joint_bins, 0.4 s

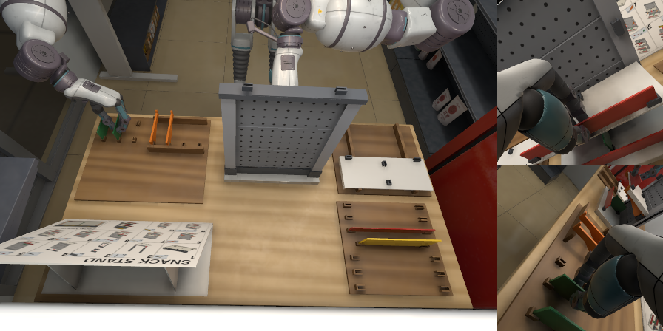R joints 43 75 -50 91 119 -58 -101, 570 -484 914, 26 4 -96, -2 100 3, 4, tips 21 46 153, 30 70 155, 6 71 154. L joints 71 37 -79 127 20 -96 84, 587 21 1034, 18 1 -98, -98 -6 -18, 2, tips 21 -46 153, 30 -68 154, 5 -70 154. Torso joints 557. Base. Camera 1081 -80 1639, -46 3 -89, -1 100 4

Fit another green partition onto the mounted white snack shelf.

128 128 128 128 128 128 128 0 128 132 127 128 125 127 128 127 128 128 128 128 128 128 128 128 23 128 132 128 128 124 128 128 124 128 128 128 128 128
